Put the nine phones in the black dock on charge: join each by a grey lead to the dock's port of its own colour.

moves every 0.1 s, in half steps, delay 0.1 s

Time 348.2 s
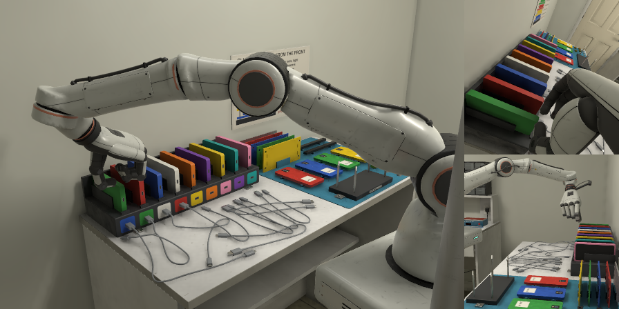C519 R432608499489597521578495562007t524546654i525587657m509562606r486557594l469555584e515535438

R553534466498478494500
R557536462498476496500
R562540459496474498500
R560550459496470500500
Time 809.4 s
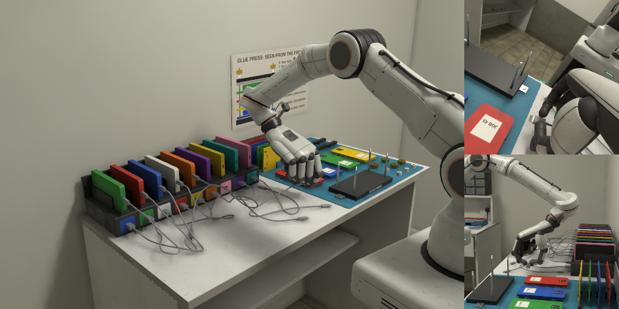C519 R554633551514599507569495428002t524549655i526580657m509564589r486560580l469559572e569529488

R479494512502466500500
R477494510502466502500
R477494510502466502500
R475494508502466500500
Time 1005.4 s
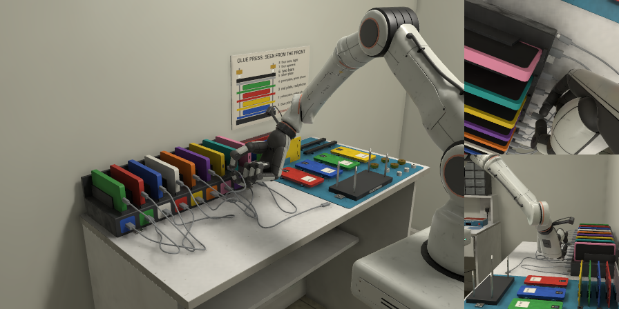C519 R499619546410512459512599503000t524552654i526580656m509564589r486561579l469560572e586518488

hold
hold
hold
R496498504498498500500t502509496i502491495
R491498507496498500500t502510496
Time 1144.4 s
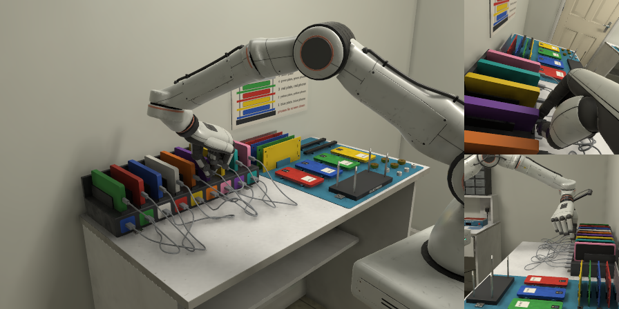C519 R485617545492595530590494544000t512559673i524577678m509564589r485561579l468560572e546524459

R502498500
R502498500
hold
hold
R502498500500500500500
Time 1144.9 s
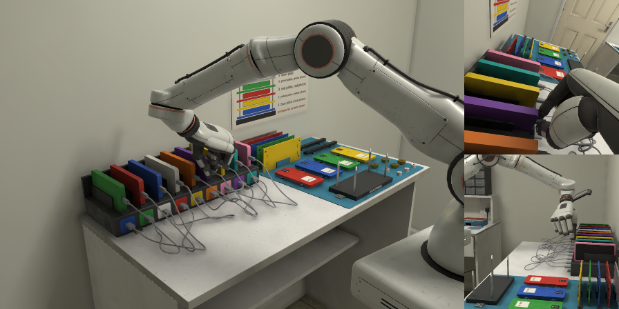C519 R485617545492595530590494544000t513558674i524577678m509564589r485561579l468560572e547523459

hold
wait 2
R502498500500500500500
hold
hold
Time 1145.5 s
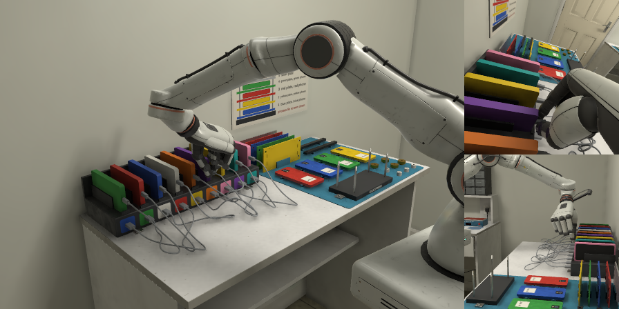C519 R485617545492595530590494543000t513558674i524577678m509564589r485561579l468560572e546523459

hold
Rt510530487i505468484
Rt503509497i501490496
R504498498t500499500i500501500r501500500l499500500
R504498498500498500500t500499500i500501500
Rt500498500i500501500
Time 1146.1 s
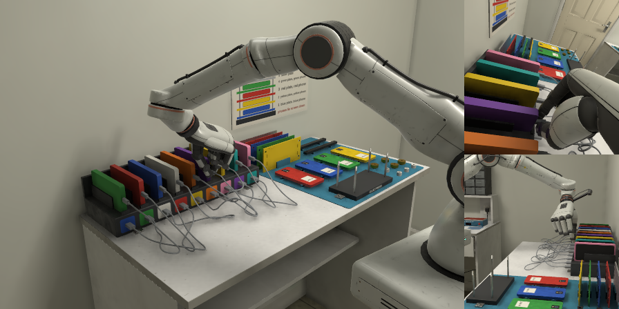C519 R485617545492595530590494543000t512557674i524579678m509564589r486561579l468560572e547523459

Rt501498500i500501500
Rt503493500i499506499m500500503r499499502l501500502
Rt506491502i498508499m500499507r499499505l502496504
Rt506493502i498506500m500499505r500498505l503495506
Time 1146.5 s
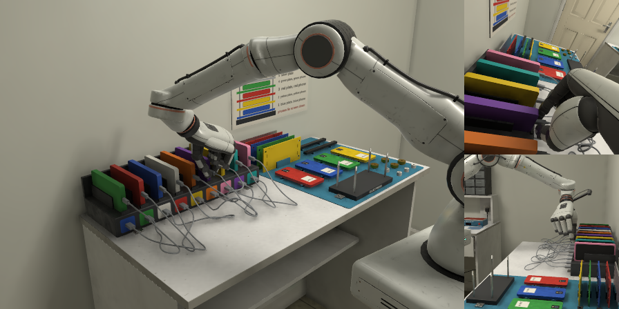C519 R485617545492595530590494544000t513553674i524581678m509563590r486561580l467560573e547523459

Rt505496502m499499509r500498509l501499505
Rm499501506r500499506l501500504
Rt503499501m500501506r500501505
R504496498m500500503r500500503l500500502
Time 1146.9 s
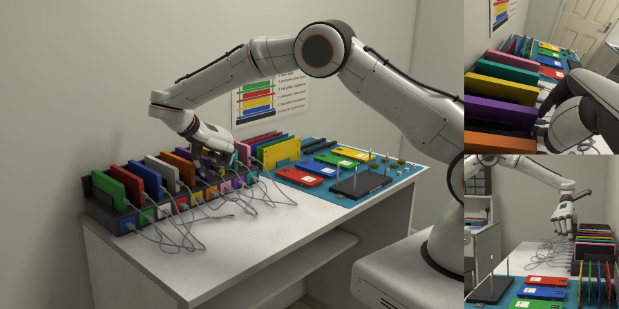C519 R485617545492595530590494544008t520546676i522588678m509562600r486558589l469556579e547523459

Rm500500503r500500503l500500502
R504494496r500499502l500500502
R506488494m500500502r500499502l501500502
R508480495m500499502l501500502
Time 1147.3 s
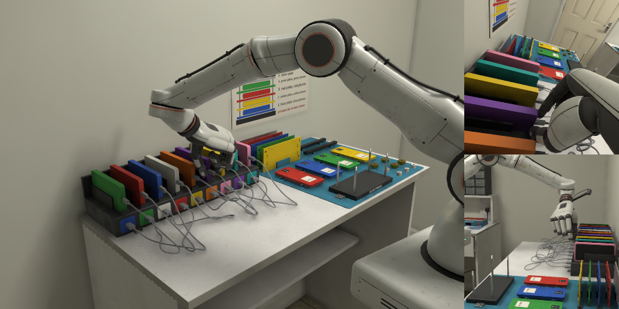C519 R485616545492595530590494544009t522545677i522588678m509563603r486558593l469556582e547522459

R509470493
R511462489500498502500l500500501
R521452484500494502500
R532448480500490502500
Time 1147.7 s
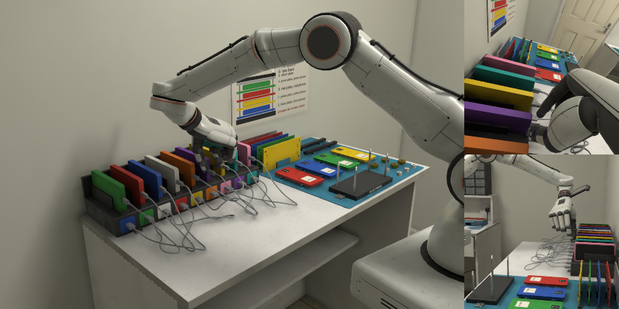C519 R487611543491595530589494545008t522545677i522588678m509562605r486557594l470556584e550518457

R540446477498490504500
R544446475498490504500
R546448474498490504500
R548452472498488504500
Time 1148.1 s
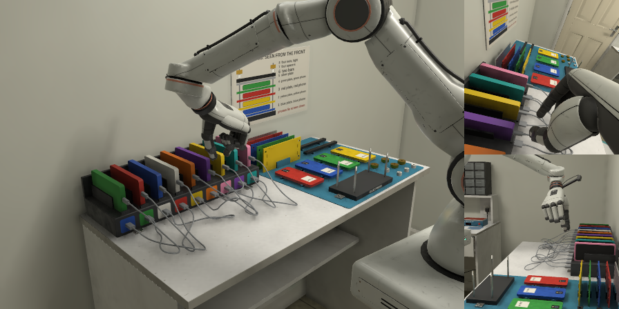C519 R494600538486595528586497552008t522545677i522587678m509562605r486557594l469556584e561504451

R553458470498488502500
R548466472498490502500
R527482484
R508494495
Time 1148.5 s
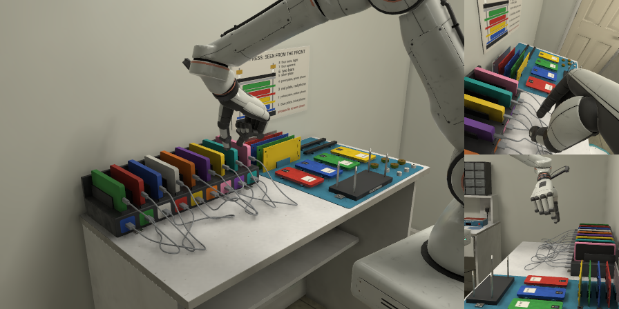C519 R504591532481595526581500559008t522545677i522587678m509562605r486557594l469556584e575493444

hold
R502498500
R506496496t499497500i499503500
R515490485t499491500i499509500
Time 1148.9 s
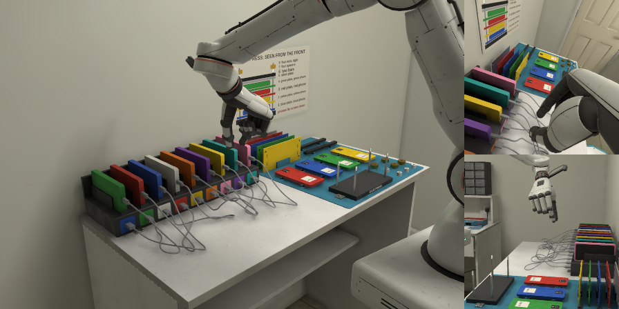C519 R505591531482595525581500559008t522545677i522587678m509562605r486557594l469556584e576493443

R528482472t500486500i500514500
R544472455t500484500i500516500
R555466442
R562462433
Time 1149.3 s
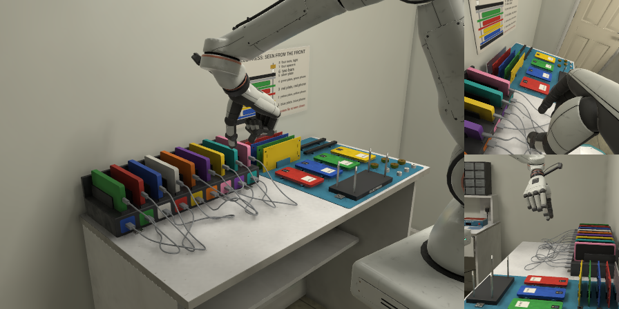C519 R510587526481595526580500559029t521532677i522601678m509562606r486557594l469556584e582489439

R564462431
R562462433
R555466440
R544474453
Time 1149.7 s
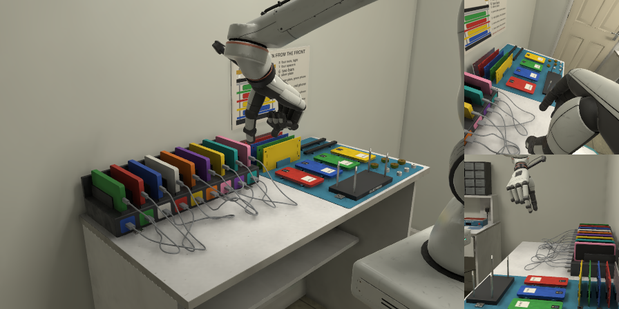C519 R523579511481595526580500560037t521526677i522606678m509562605r486557594l469556584e598484428

R533482466
R517492483
hold
hold
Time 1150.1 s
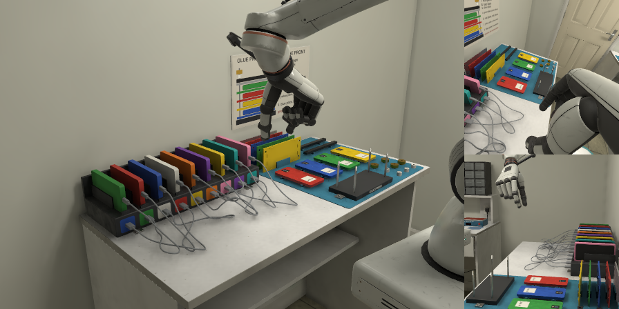C519 R530575503481595526580500559037t521526677i522606678m509562605r486557594l469556584e608483424

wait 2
R502498500
hold
R500498500
hold
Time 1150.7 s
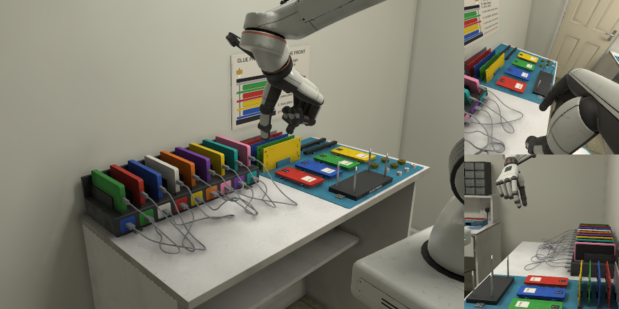C519 R530575504482595525581500559037t521526677i522606678m509562605r486557594l469556584e607483424

hold
R502500500
hold
hold
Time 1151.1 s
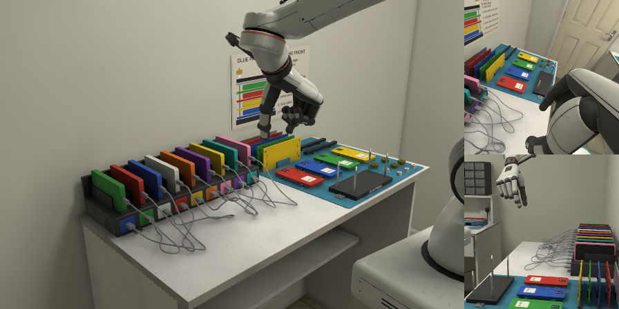C519 R529575504482595525581500559037t521526677i522606678m509562605r486557594l469556584e607483424

hold
hold
hold
hold
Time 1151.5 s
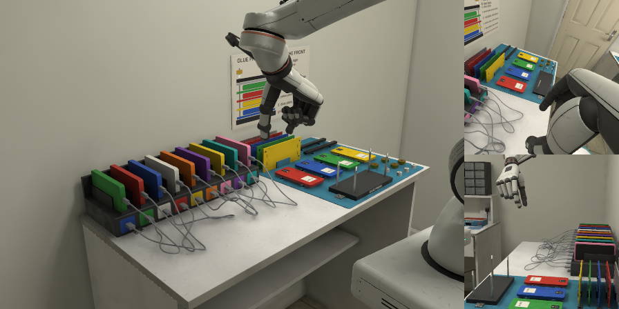C519 R529575504482595525581500559037t521526677i522606678m509562605r486557594l469556584e607483424

done
